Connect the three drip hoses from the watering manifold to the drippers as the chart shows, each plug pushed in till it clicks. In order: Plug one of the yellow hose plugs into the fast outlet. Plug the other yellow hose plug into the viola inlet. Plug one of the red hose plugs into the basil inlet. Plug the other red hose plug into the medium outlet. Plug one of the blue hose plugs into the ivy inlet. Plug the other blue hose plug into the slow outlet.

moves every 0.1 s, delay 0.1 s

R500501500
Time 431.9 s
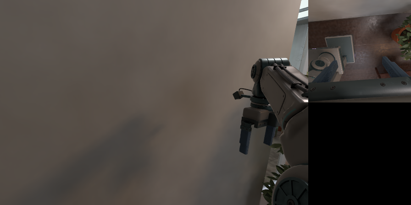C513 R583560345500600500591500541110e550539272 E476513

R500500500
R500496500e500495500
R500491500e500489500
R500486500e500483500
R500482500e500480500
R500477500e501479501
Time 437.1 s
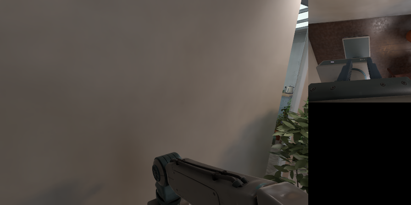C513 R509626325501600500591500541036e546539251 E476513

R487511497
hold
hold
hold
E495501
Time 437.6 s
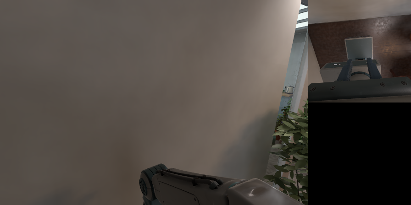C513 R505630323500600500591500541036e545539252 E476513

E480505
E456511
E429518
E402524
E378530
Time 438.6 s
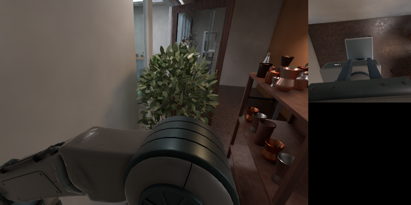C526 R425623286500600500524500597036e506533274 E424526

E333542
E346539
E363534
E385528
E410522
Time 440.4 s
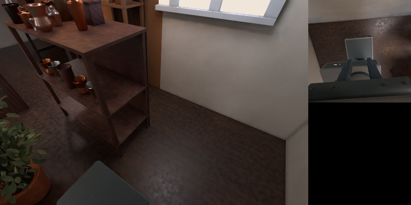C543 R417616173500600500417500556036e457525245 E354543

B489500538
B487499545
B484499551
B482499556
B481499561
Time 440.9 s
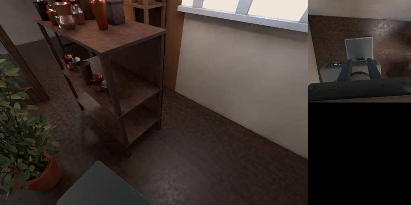C543 R417616173500600500417500556036e457525245 E354543

R500501499 B480499567
B478498572
B477498576
B476498579
R500501500500499500500 B475498580
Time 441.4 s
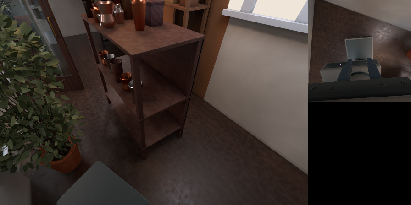C543 R417616173500600500417500556036e456525245 E354543

B474498583
B474498584
B474498584
B474498583
B475498582
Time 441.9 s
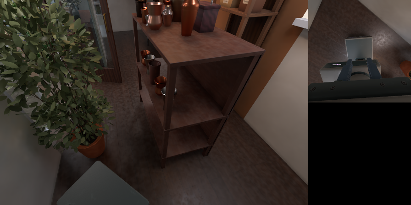C543 R417616173500600500417500555036e456525245 E354543

B475498581
B476498578
B477498574
B478498570
B480498565
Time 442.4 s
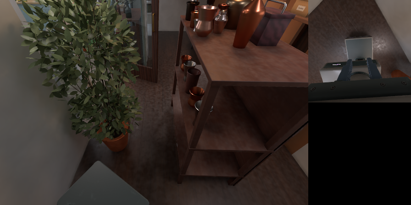C543 R417616173500600500417500555036e457525245 E354543

R500501501 B481498560
B483498554
B485499548
R499501500 B487499541
B489499535
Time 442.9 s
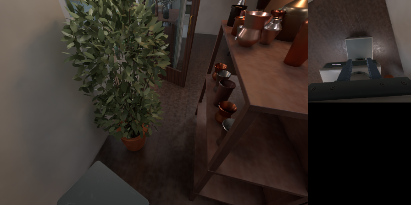C543 R417615173500600500417500555036e457525245 E354543

B492499528
R500501500500501500500 B495499520
B497499512
R499501500
hold
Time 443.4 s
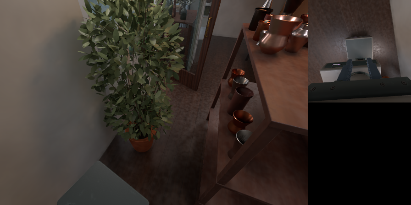C543 R417615173500600500417500556036e457525245 E354543

hold
hold
hold
B500500500
B497500500
B493500501
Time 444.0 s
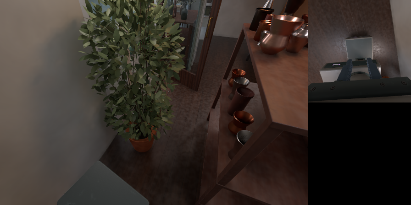C543 R417615173500600500417500556036e457525245 E354543

B488500501
B483500501
B478500500
B474500500
B470500500
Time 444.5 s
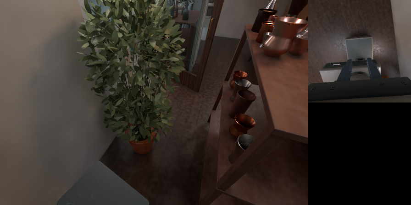C543 R417616173500600500417500556036e457525245 E354543

B465500501
B461500502
B457500503
B453500504
B449500504
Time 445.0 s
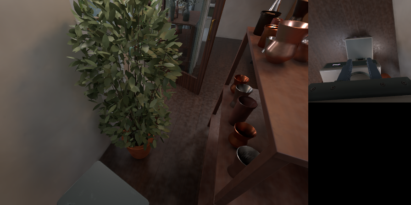C543 R417615173500600500417500556036e457525245 E354543

B446500505
B443500506
B440500507
B437500508
B434500509
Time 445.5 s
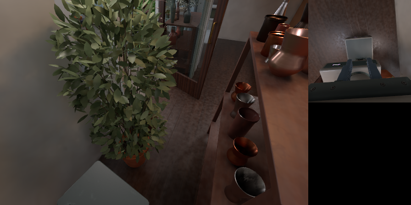C543 R417616173500600500417500556036e457525245 E354543

B432500509
B430500510
B428500510
B427500511
B426500511
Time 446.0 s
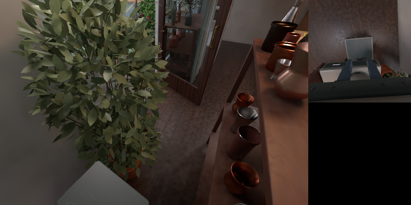C543 R417616173500600500417500556036e457525245 E354543

B425500512
B424499511
B424499511
B424499510
B424500509
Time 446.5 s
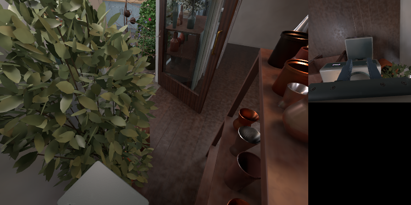C543 R417615173500600500417500556036e457525245 E354543

B425500510
B426499511
B427499512
B429499509
B431500508
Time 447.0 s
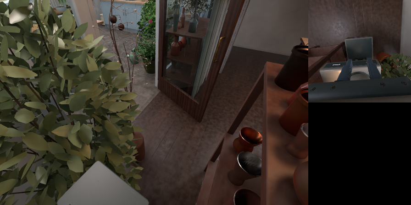C543 R417615173500600500417500556036e459525248 E354543

B433500509
B435499509
B438499510
B441500507
B444500506
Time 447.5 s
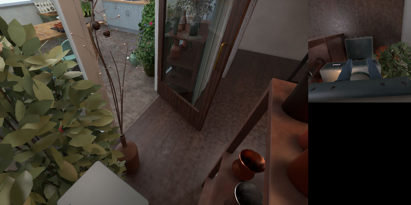C543 R417615173500600500417500556036e456525245 E354543

B447500507
B451499508
B455500506
B458500505
B462500504
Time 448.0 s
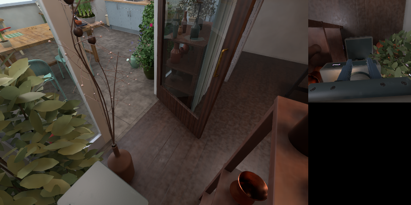C543 R417615173500600500417500556036e457525245 E354543

B467500506
B472500505
B476500504
B480500503
B485500502
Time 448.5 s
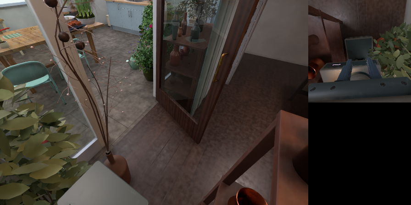C543 R417615173500600500417500556036e457525245 E354543

B490500501
B495500501
hold
hold
hold
